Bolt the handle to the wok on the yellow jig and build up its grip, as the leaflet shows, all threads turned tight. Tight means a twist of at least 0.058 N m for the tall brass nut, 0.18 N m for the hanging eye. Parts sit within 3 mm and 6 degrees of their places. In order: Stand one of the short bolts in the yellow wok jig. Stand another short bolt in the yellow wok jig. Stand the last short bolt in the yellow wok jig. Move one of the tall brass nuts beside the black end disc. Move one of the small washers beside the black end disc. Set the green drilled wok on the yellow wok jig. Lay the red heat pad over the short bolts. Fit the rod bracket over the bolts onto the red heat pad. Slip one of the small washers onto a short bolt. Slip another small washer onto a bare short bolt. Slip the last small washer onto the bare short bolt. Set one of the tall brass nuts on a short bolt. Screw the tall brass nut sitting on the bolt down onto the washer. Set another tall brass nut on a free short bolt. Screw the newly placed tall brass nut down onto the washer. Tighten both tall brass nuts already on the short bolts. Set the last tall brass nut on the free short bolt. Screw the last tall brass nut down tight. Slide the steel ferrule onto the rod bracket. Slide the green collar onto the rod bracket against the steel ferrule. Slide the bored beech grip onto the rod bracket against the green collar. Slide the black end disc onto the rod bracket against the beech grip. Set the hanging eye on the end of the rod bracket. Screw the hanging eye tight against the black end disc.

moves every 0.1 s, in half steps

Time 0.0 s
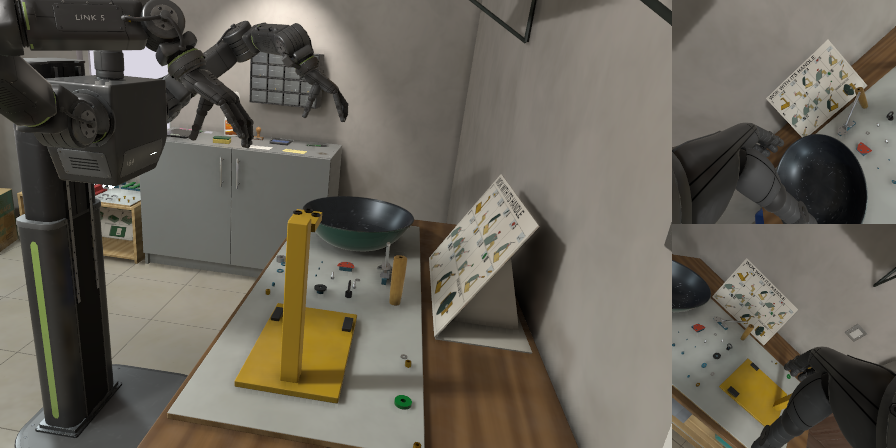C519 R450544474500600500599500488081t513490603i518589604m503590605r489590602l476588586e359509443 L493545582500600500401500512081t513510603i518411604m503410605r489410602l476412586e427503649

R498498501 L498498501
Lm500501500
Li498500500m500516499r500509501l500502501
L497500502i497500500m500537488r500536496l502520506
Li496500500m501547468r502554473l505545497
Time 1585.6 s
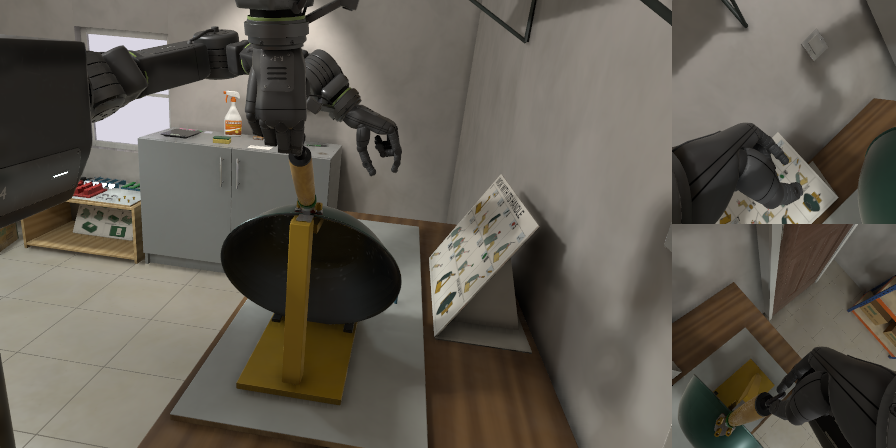C519 R488529403508570571505571430003t512528605i513551606m505537562r492534555l482533550e431477334 L523551472525597494406526522015t513480605i513441605m505463562r492466556l482467550e435510532

R492494496496456455500
R494488487497460459500t505503499
R493478478498474472500
R494472470t502502499i500498499
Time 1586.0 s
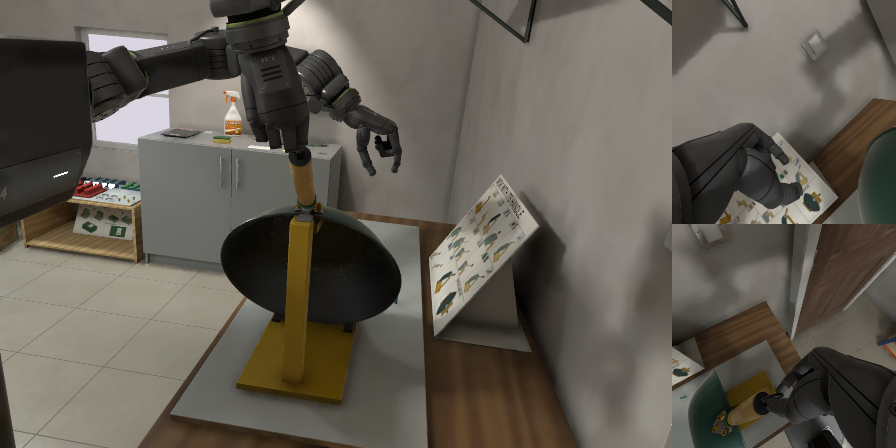C519 R488528402508570571537564433002t516529605i513551606m505537562r492534555l482533550e427477328 L523551472525597494406526522015t513480605i513441605m505463562r492466556l482467550e435510532

R494474473t501502499
Rt497499500i500500499
R496494493t496498500i500501500
Rt496498501i500502501
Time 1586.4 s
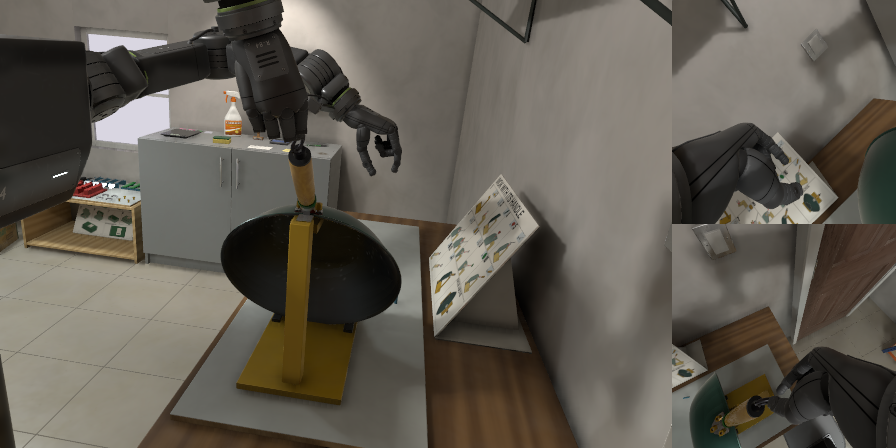C519 R487525399508569572540564434000t515530604i513549604m505537562r492534555l482533550e425477325 L523551471525597494406526522015t513480605i513441605m505463562r492466556l482467550e435510532

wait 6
R498500497
hold
hold
hold
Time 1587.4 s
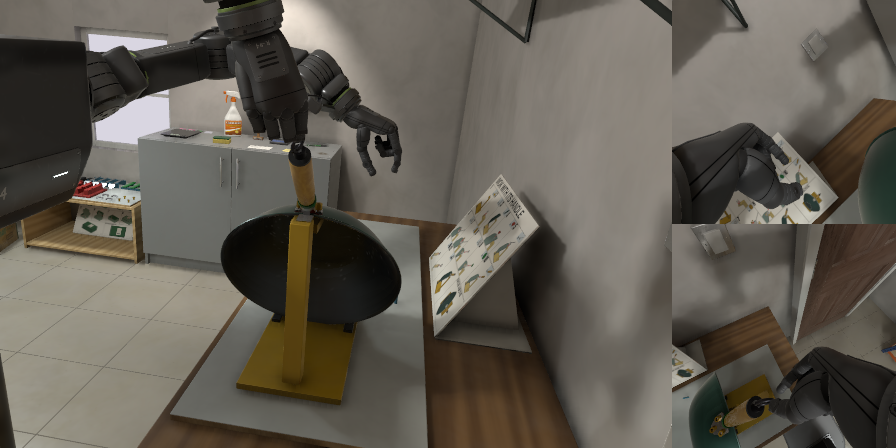C519 R487525398508569572540564434002t513529605i513551606m505537562r492534555l482533550e425477325 L523551472525597494406526522015t513480605i513441605m505463562r492466556l482467550e435510532

R495492489
R495482482
R493472471
R493466464e480496484
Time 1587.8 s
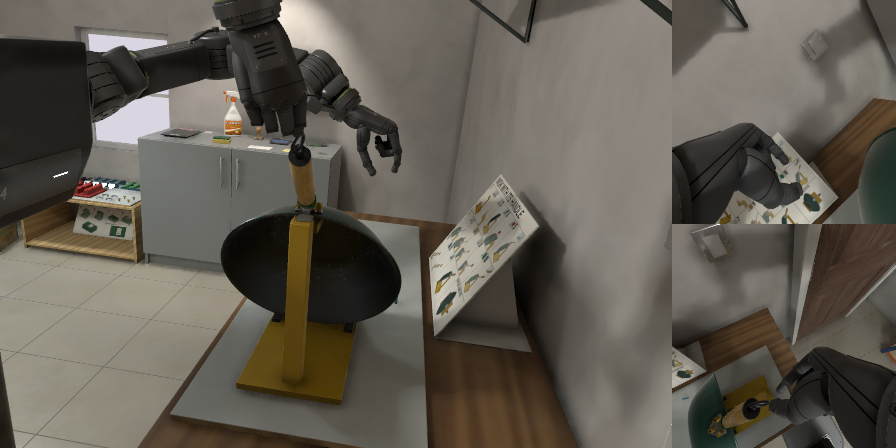C519 R487522395508569572540564434002t513529605i513551606m505537562r492534555l482533550e423477323 L523551472525597494406526522015t513480605i513441605m505463562r492466556l482467550e435510532

R492468467
R494474473
R496484483
hold
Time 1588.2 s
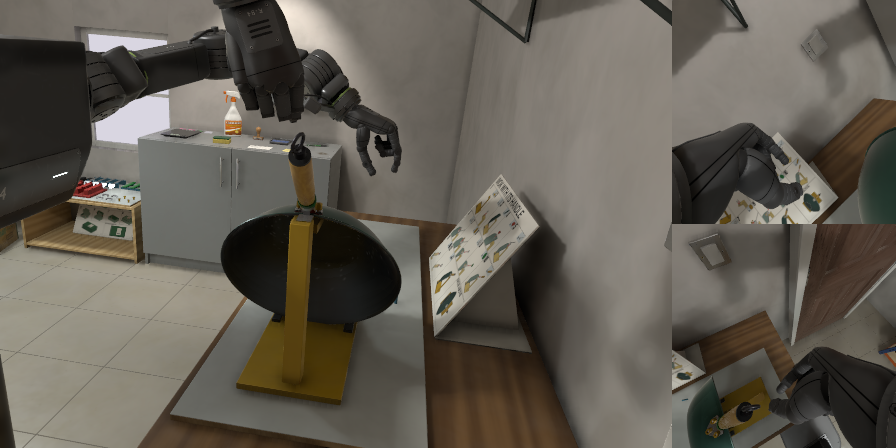C519 R487518391508569572540564434002t513529605i513551606m505537562r492534555l482533550e420476321 L523551471525597494406526522015t513480605i513441605m505463562r492466556l482467550e435510532

hold
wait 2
Rt499498500i500502500m500500501
Rt499490501i500509501m499501507r500500502l501500501
Rt499479502i501521502m498510528r499500520l501498512
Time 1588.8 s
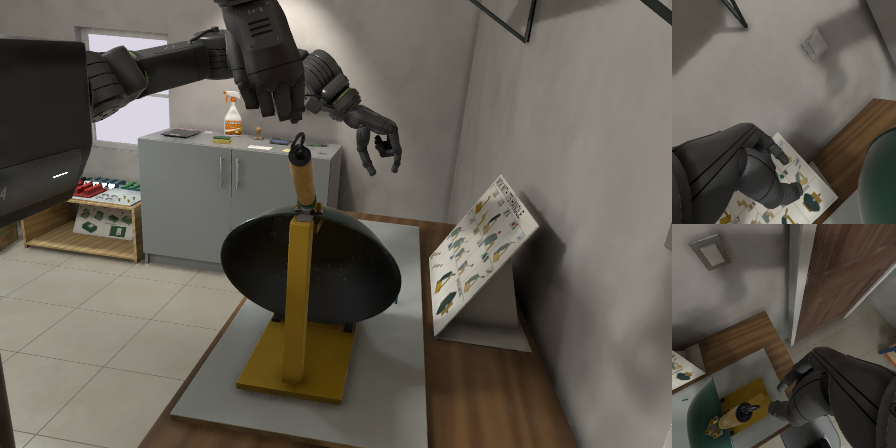C519 R487518391508569572540564434010t512524605i513556606m505537567r492533557l482532551e420476321 L523551472525597494406526522015t513480605i513441605m505463562r492466556l482467550e435510532

Rt500469500i503531500m497535540r497523543l499508532
Rt501472498i503525499m498546534r496545544l495534539
Ri503514498m500538516r499555526l493552525
Rt500489497i502509497r500538506l495544507
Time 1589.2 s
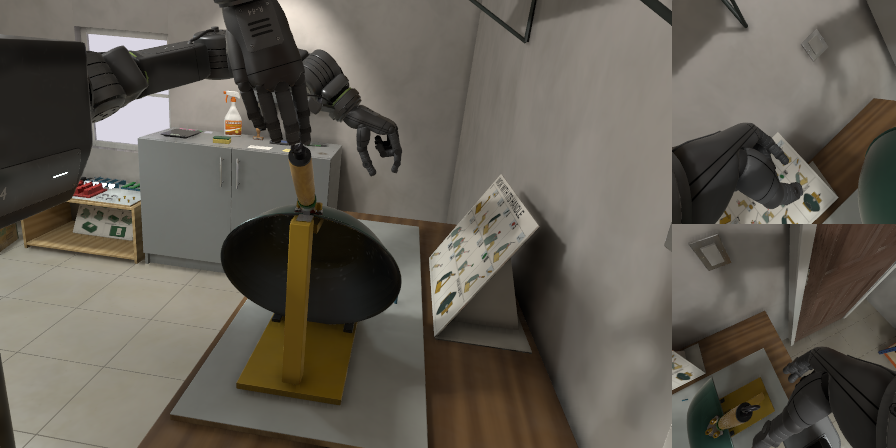C519 R487518391508569572540564434073t513495605i516584606m503578606r488572604l478561592e420476321 L523551472525597494406526522015t513480605i513441605m505463562r492466556l482467550e435510532

Rm501512499l498526495
Rt500497499r500506498l500510495
Rl500505497
hold
hold
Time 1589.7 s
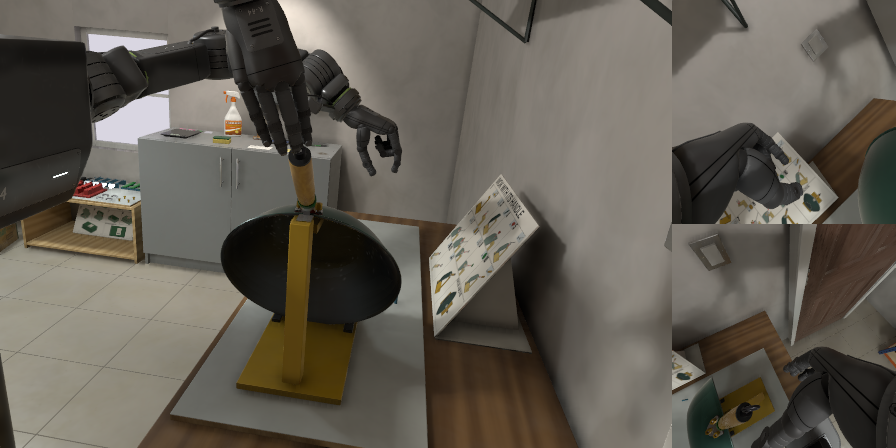C519 R487518391508569572540564434081t513490603i517586605m504590605r489590602l477585587e420476321 L523551472525597494406526522015t513480605i513441605m505463562r492466556l482467550e435510532

B500501499
B497507491
B492519476
B486534459
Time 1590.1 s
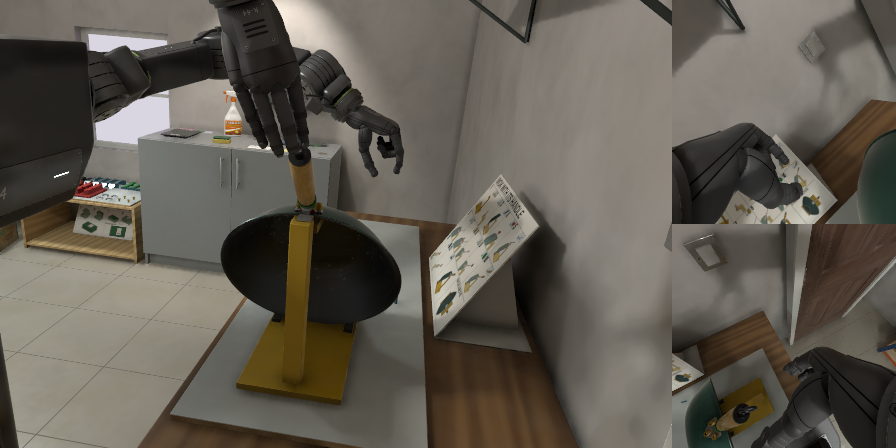C519 R485518390510569572537564433081t513490603i517586605m504590605r489590602l477585587e416476323 L524551469525597494407525525015t513480605i513441605m505463562r492466556l482467550e437510533

B483545446
B481549441
B482547443
B484540452
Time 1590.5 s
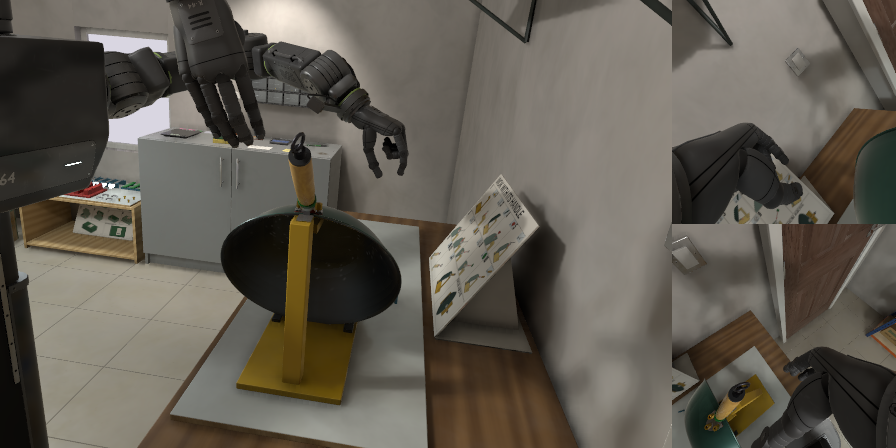C519 R475518394521569569528563428081t513490603i517586605m504590605r489590602l477585587e396476337 L525551467524597490411526538015t513480605i513441605m505463562r492466556l482467550e451510541

B489528466
B495513483
B495508488
B487515477
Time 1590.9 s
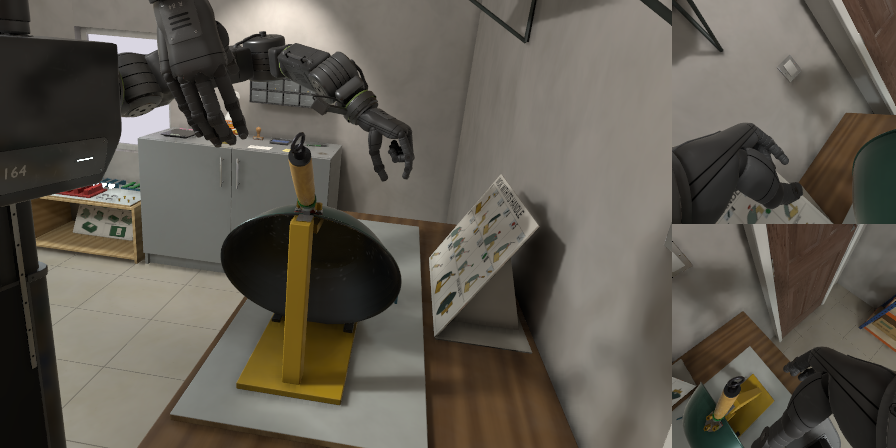C519 R471518394527569567521564426081t513490603i517586605m504590605r489590602l477585587e388477344 L527551462522597488415525546015t513480605i513441605m505463562r492466556l482467550e458510543

B478529459
B471539445
B468543440
B469542443
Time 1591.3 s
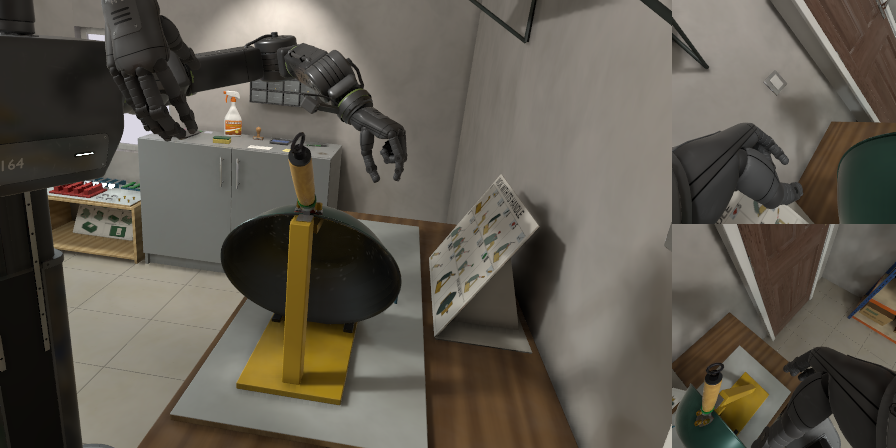C519 R459518397535569563512564424081t513490603i517586605m504590605r489590602l477585587e368476361 L523551457521597485422526556015t513480605i513441605m505463562r492466556l482467550e466511548

B474535452
B483523467
B493509485
hold
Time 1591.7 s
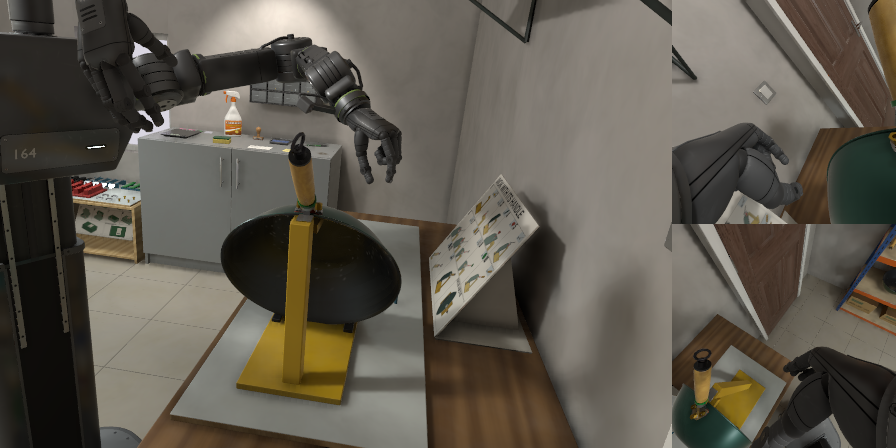C519 R449518403543570558502563423081t513490603i517586605m504590605r489590602l477585587e356477373 L520551455519597482429526565015t513480605i513441605m505463562r492466556l482467550e473510549

hold
hold
hold
hold
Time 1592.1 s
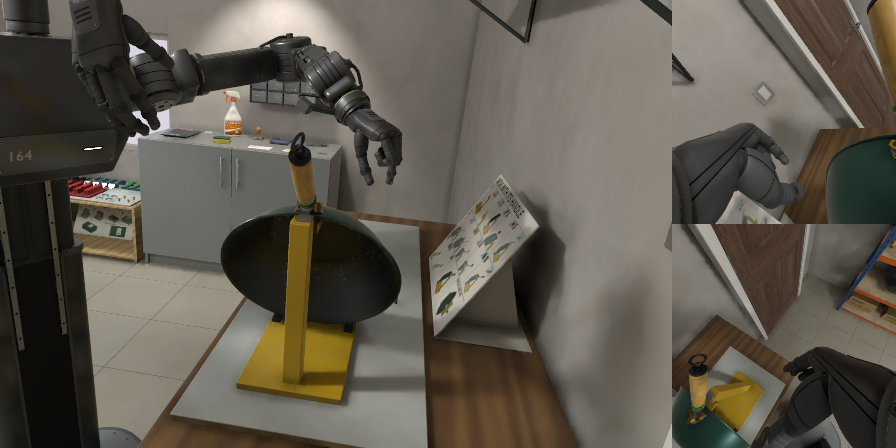C519 R448518400543569558502564423081t513490603i517586605m504590605r489590602l477585587e356476373 L519551453519597483429525566015t513480605i513441605m505463562r492466556l482467550e473510549

hold
hold
hold
hold
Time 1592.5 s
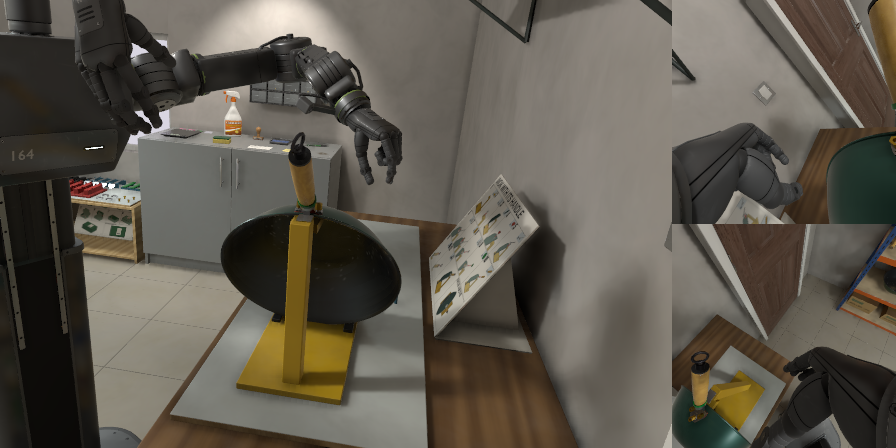C519 R449518401542569558502564423081t513490603i517586605m504590605r489590602l477585587e356476373 L520551454519597483429526566015t513480605i513441605m505463562r492466556l482467550e473510549

hold
hold
hold
hold
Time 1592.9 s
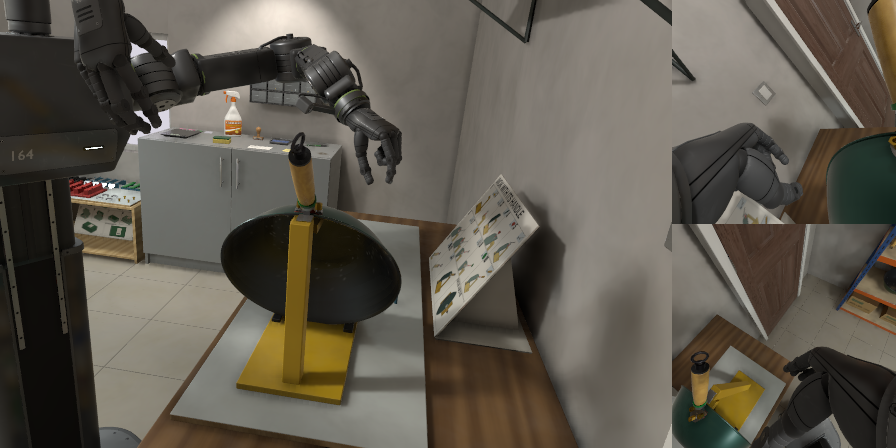C519 R448518402543569558502564423081t513490603i517586605m504590605r489590602l477585587e356476373 L519551454519597483429526566015t513480605i513441605m505463562r492466556l482467550e473510549

hold
hold
hold
hold
R497512507503498493500t500507501i500499500m500496500r500496500l500497502
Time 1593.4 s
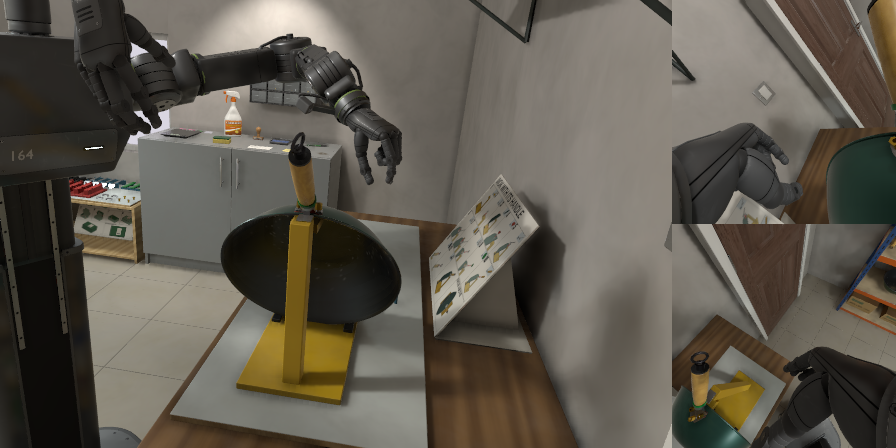C519 R448518402543569558502564423081t513490603i517586605m504590605r489590602l477585587e356476373 L519551454519597483429526566015t513480605i513441605m505463562r492466556l482467550e473510549

R497526514507496488500t500513501i500493500m500491500r500490500l500492504
R497548524512494478500t500515501i500490500m500487500r500487500l500489504
R498564533516492470500t500513500m500487500r500487500l500490503
R498578540520490465500t500512500i500492499m500488500r500487500l500490501
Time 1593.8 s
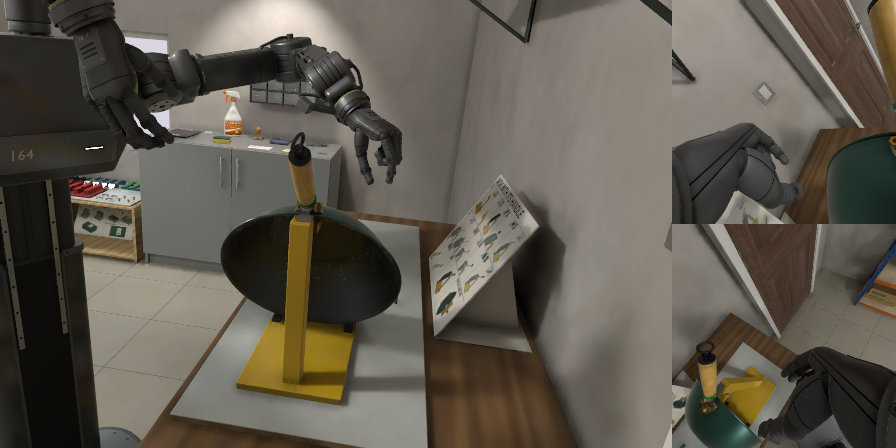C519 R449526406549559564513568428057t513506604i517575606m504575605r489575602l477573592e354480370 L519551454519597483429526566015t513480605i513441605m505463562r492466556l482467550e473510549

R497584543522488461500t500513500i500490500m500488500r500487500l500489500e484548465
R498586544524488460500t500507500i500489500m500488500r500488500l500496500
R498586544524486460500t500505500i500490500m500495500r500495500l500496500
R500584543524486460500t500503500i500495500m500495500r500496500l500497500e508576461
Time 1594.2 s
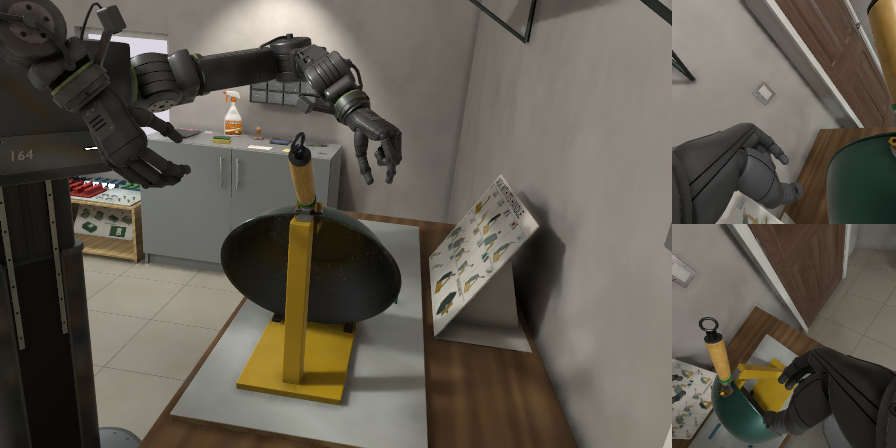C519 R450540413555538574534571438035t513516605i517563605m504564605r489563602l477565592e352488364 L519551454519597483429526566015t513480605i513441605m505463562r492466556l482467550e473510549

R501582540522484461500t500501500i500499500m499500500e514612452
R503580537522482461500t500505499i500498499m500498500e511648447
R505578533522480461500t499500500i500499500m499500500e506672455
R507578529521482460500t500504500i500496500m500499500e502684470
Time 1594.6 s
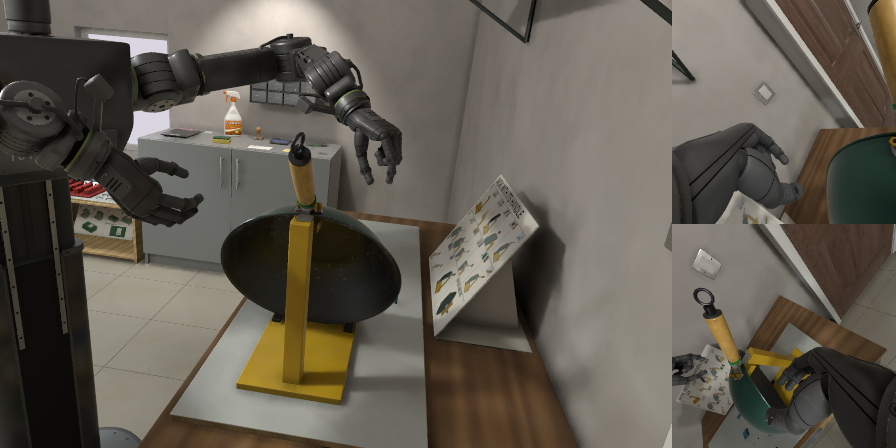C519 R451553420552516584556568453031t513518604i517561605m503562605r489561602l476563592e354510356 L519551453519597483429526566015t513480605i513441605m505463562r492466556l482467550e473510549

R507578529519482461500t500499500i501500500m500498500e493684486
R507580532521484460500t500503500i500499500m500499500e493688507
R508584538522486461500t500499500i500501500m500499500e491688526
R509590547524488460500t500499500e492690546
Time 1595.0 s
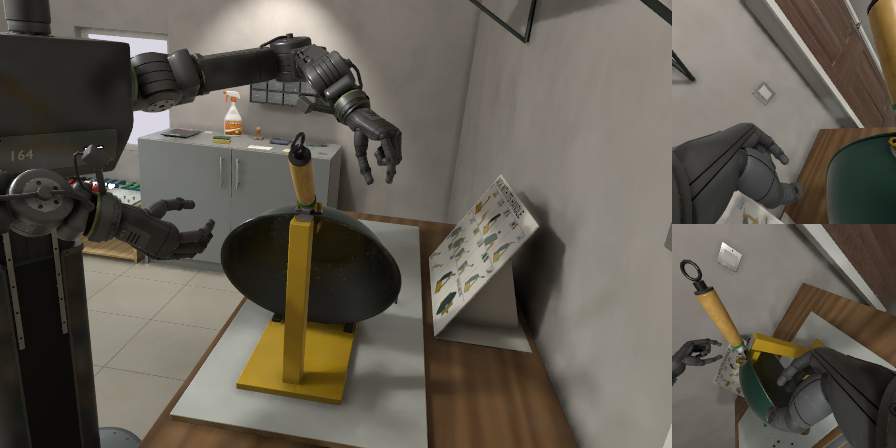C519 R453565426544494589574558467028t513520604i517560605m503561605r489561602l476563592e353540355 L519551454519597483429526566015t513480605i513441605m505463562r492466556l482467550e473510549

R509594554525490462500
R508596562527494461500
R508598567527494461500
R509594568526496463500
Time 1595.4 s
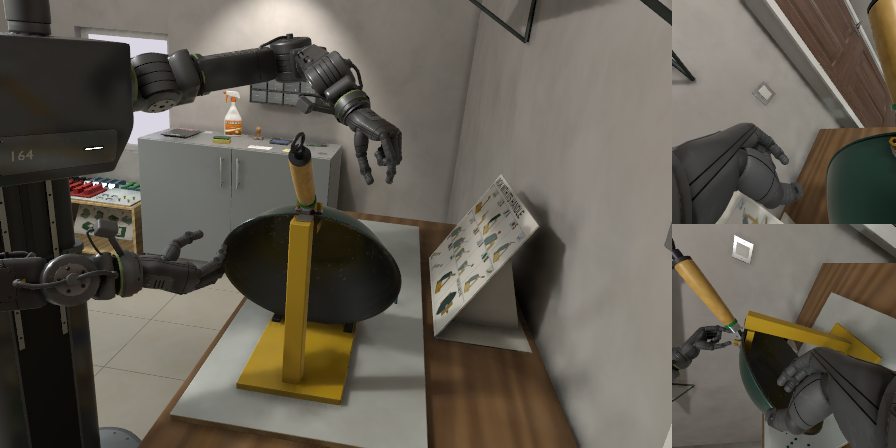C519 R454580437535471589588543479030t512518604i517560605m503561605r489561602l476563592e353569367 L519551454519597483429526566015t513480605i513441605m505463562r492466556l482467550e473510549

R509588564524496467500
R505570552518496473500
R504552538514498481500
R500528522
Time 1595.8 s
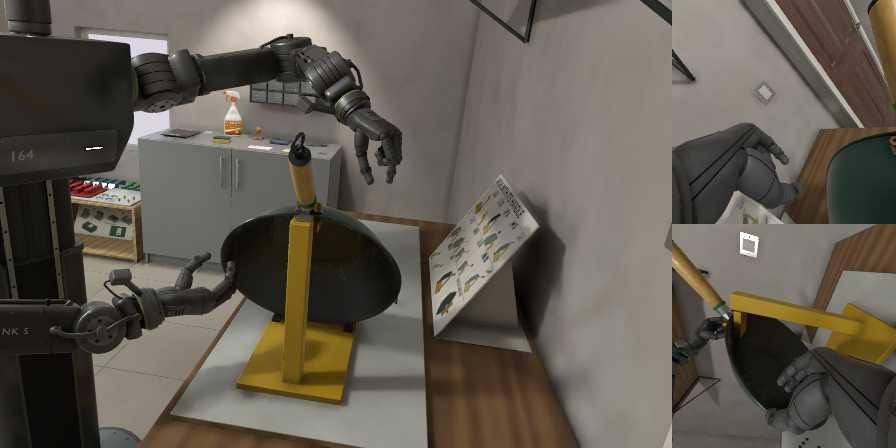C519 R455591445528458586594532485030t512518604i517560605m503561605r489561602l476563592e356583381 L520551454519597483429526566015t513480605i513441605m505463562r492466556l482467550e473510549

R498512511504500495500
hold
hold
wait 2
Lt512495500i500493501m500501504r500500501
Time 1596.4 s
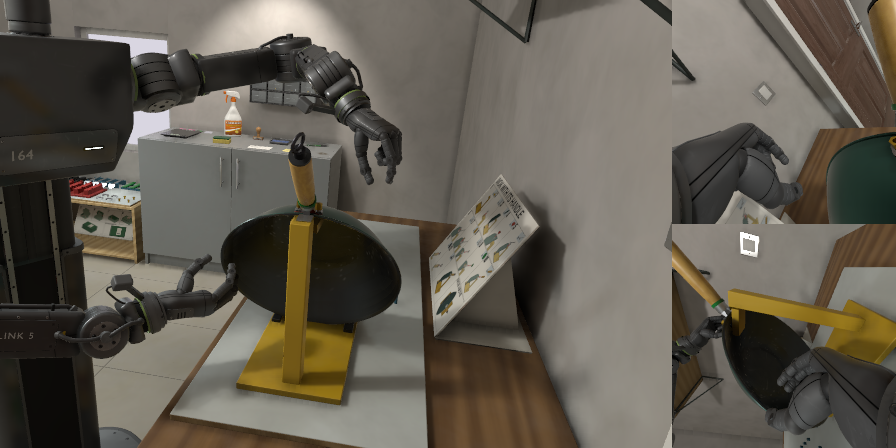C519 R455592446527455585594530486030t512518604i517560605m503561605r489561602l476563592e357585383 L519551454519597483429526566015t513480605i513441605m505463562r492466556l482467550e473510549

Lt532480494i500470497m499492525r499500515l501501506
Lt542463481i503454488m498457543r497481539l498495524
Lt531451468i507453480m497419526r495438540l490465537
Lt504449462i507468481m500419501r494415512l481437521
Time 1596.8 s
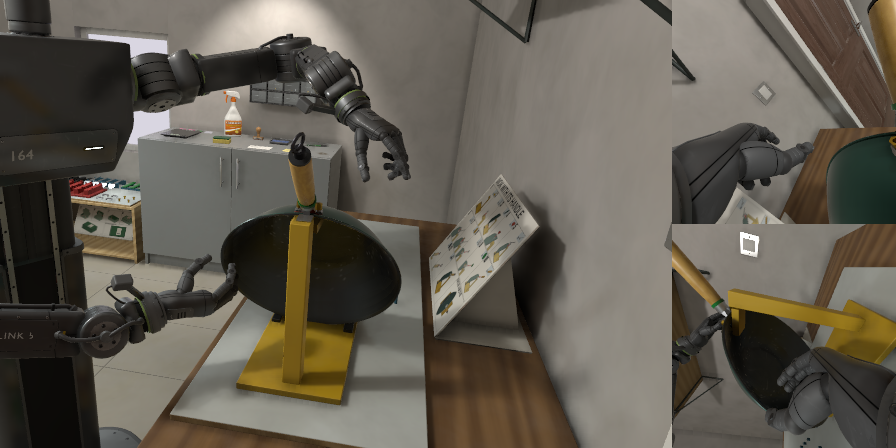C519 R456592446527456585594531486030t512518604i517560605m503561605r489561602l476563592e357585383 L519551454519597483429526566023t556448589i515398596m503426606r489449595l480462575e473510549

Lt494466473i507485489r496431489l485439501
Lt493484486i504493494r499474488l496461486
Lt494496499i503500501m500500499r500497497l501490493
Lt494505508i502507506m500541516r501523512l502502501
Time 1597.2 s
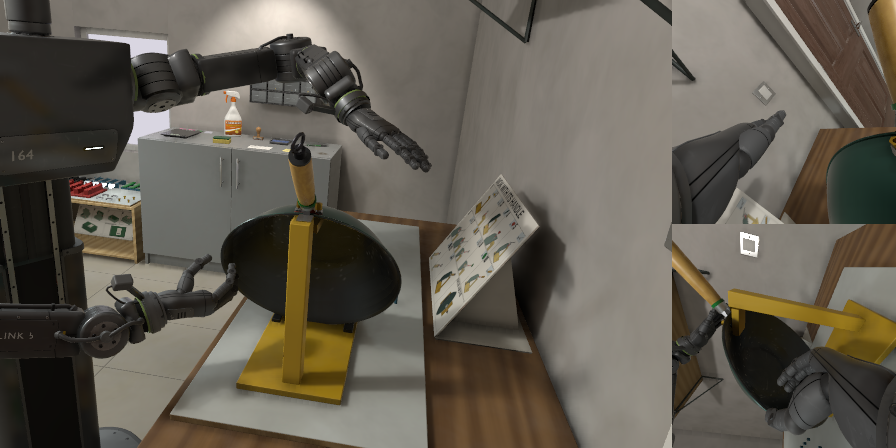C519 R456592446527456585594531486030t512518604i517560605m503561605r489561602l476563592e357585383 L519551454519597483429526566024t552415563i522382584m504375591r485384588l466401576e473510549

Lt489511513i502517514m500581499r504565505l506535512
Lt483516513i502517512m501581465r506581473l513563493
Lt483514508i501514509m501550451r505559451l513560468
Lt487509504i500510505r502522458l514532461
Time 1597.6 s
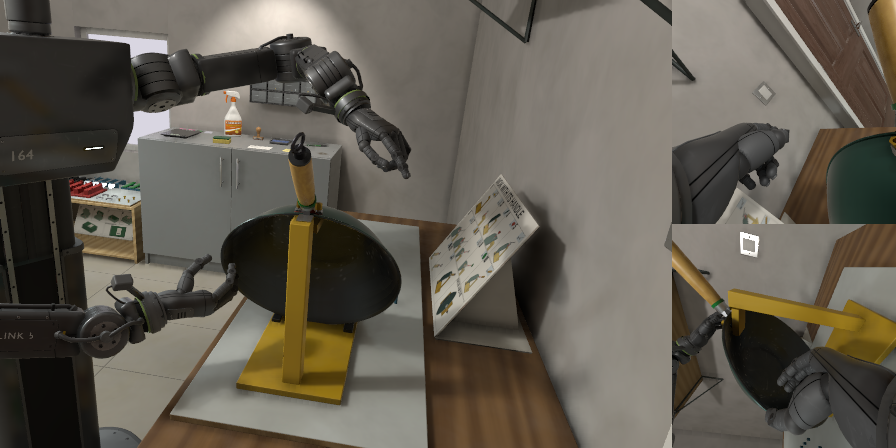C519 R456592446527456585594531486030t512518604i517560605m503561605r489561602l476563592e357585383 L519551454519597483429526566000t537427577i524398597m504462579r491461583l470454582e473510549

Lt494504501i500508504l506505474
Lt498503501m500500494l501500493
Lt503502501r500499496l500499498
Lt507507506r500499497
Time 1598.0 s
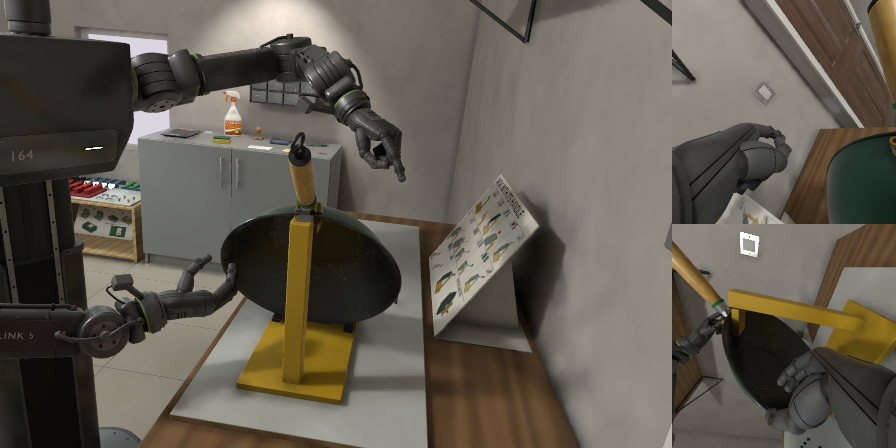C519 R456592446527456585594531486030t512518604i517560605m503561605r489561602l476563592e357585383 L519551454519597483429526566000t528434579i525408602m504466555r491469552l482469548e473510549

Lt507507507
Lt504508507m500500499
Lt503508507
Lt502509507
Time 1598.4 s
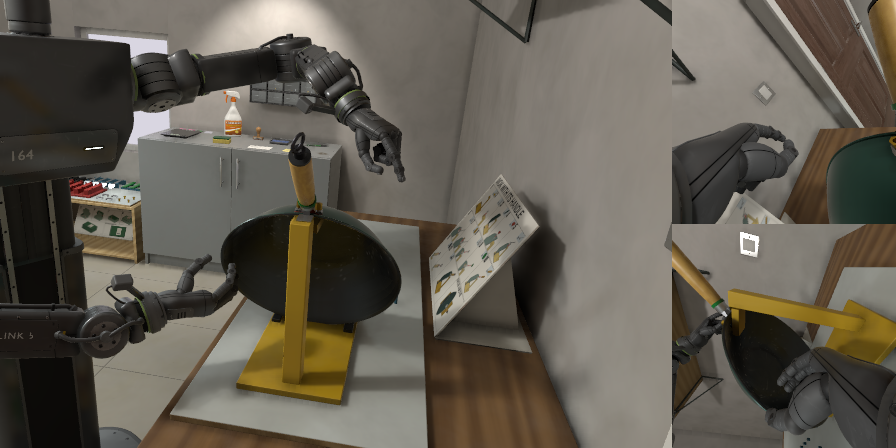C519 R456592446527456585594531486030t512518604i517560605m503561605r489561602l476563592e357585383 L519551454519597483429526566000t535442587i525408602m504466554r491468550l482468548e473510549

Lt502509507
Lt502509506
Lt502510506
Lt502510505
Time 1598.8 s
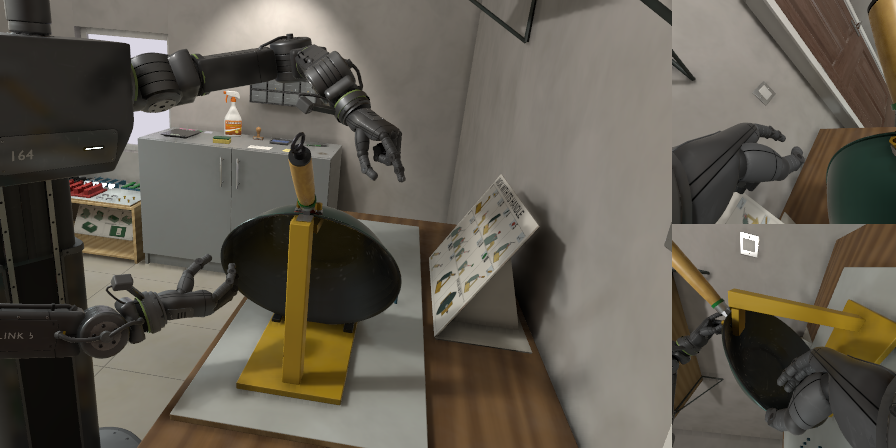C519 R456592446527456585594531486030t512518604i517560605m503561605r489561602l476563592e357585383 L519551454519597483429526566002t537452594i525408602m504466553r491468550l482468548e473510549

Lt502511505
Lt502511504
Lt502511503
Lt502511503
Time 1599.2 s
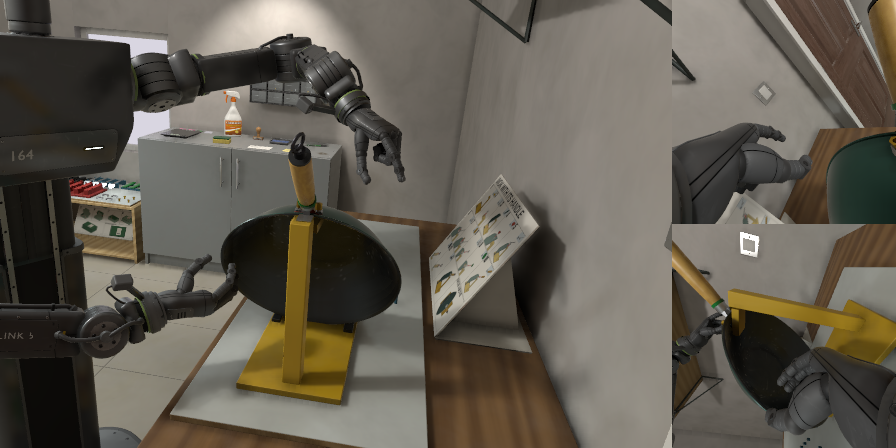C519 R456592446527456585594531486030t512518604i517560605m503561605r489561602l476563592e357585383 L519551454519597483429526566016t540466601i525408602m504466553r491468550l482468548e473510549

Lt502512502
R502496506 Lt502512502
R505488518 Lt502511501
R509482532 Lt502510500
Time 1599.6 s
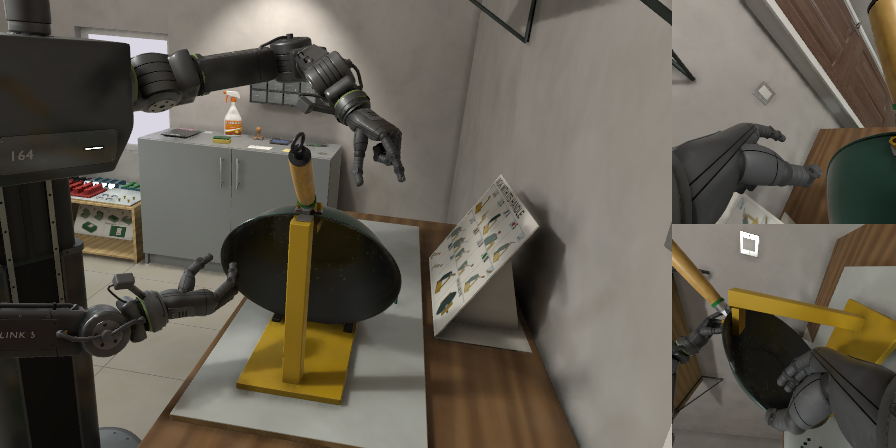C519 R456592447527456585594531486030t512518604i517560605m503561605r489561602l476563592e357585383 L519551454519597483429526566030t542480603i525408602m504466553r491468550l482468548e473510549

R512476543 Lt502510500
R513476544 Lt501512499
R513478542499498498500 Lt501512499
R509482532 Lt501512498
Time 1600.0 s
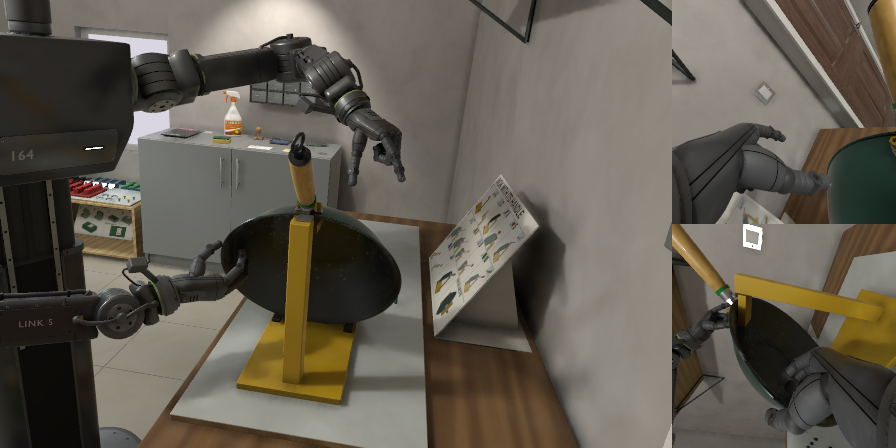C519 R459588454527456585594530486030t512518604i517560605m503561605r489561602l476563592e360587387 L519551454519597483429526566043t544493603i525408602m504466553r491468550l481468548e473510549

Lt501512498
Lt501512497
Lt501512497
Lt502511496
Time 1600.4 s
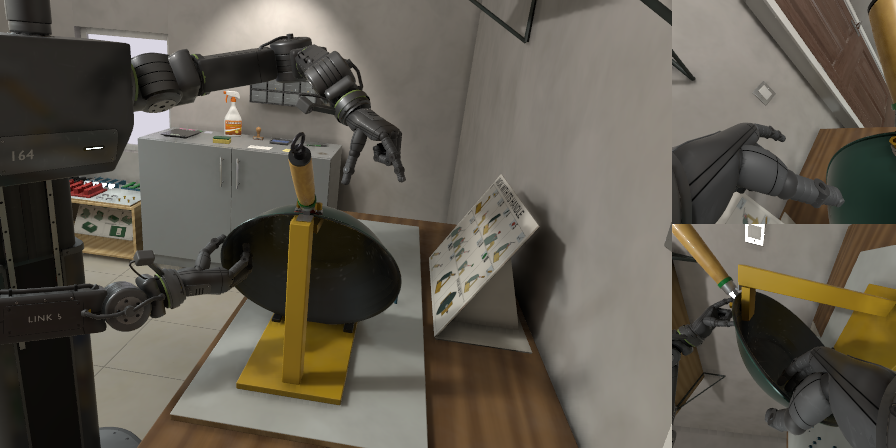C519 R460587456526456586594530487030t512518604i517560605m503561605r489561602l476563592e362588388 L519551454519597483429526566057t545507600i525408602m504466553r491468550l481468548e473510549

hold
Lt504504497
Lt504502498
Rt500502500i500497500m500498500r500498500l500497500 Lt504501498
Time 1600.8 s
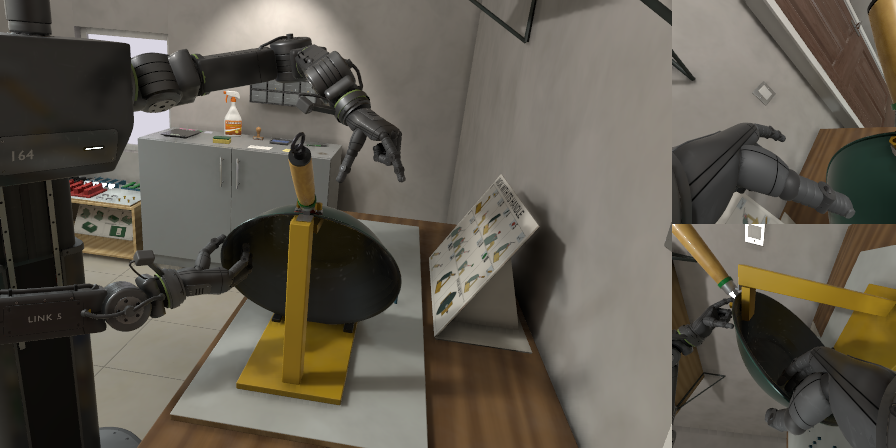C519 R460587456526456586594530487030t512518604i517560605m503561605r489561602l476563592e362588388 L520551454519597483429526566065t549514596i525408602m504466553r491468550l481468548e473510549

Rt500505500i500495500m500496500r500496500l500495500 Lt505500498
Rm500496500r500496500l500495500 Lt505499498
Rt500504500i500495500m500495500r500496500l500495500 Lt505499498
Rt500504500i500495500m500495500r500496500l501495500 Lt504499498
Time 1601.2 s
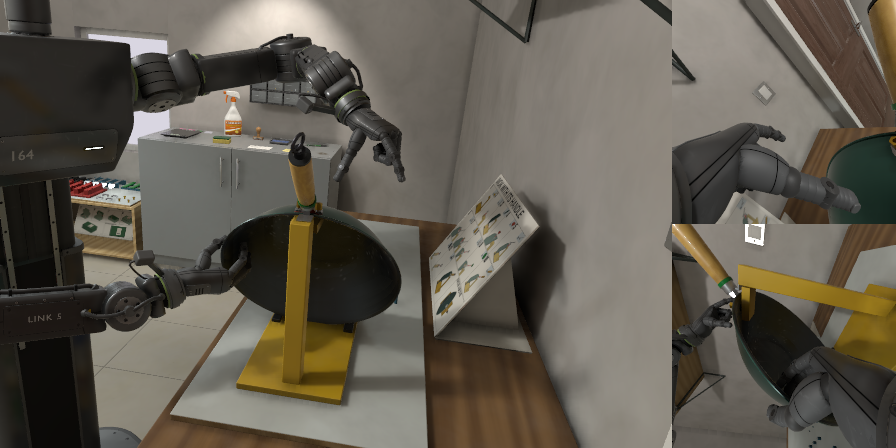C519 R459587456526456586594530487022t513522604i517556605m503557605r489557602l476558592e362588388 L519551454519597483429526566064t554514594i525408602m504466553r491468550l481468548e473510549

Ri500495500m500495500r500496500l501494500
Rt500504500i500495500m500495500r500496500l500495500 Lt502500499
Rt500504500i500495500m500495500r500496500l500495500
Rt500504500i500495500m500495500r500496500l500495500
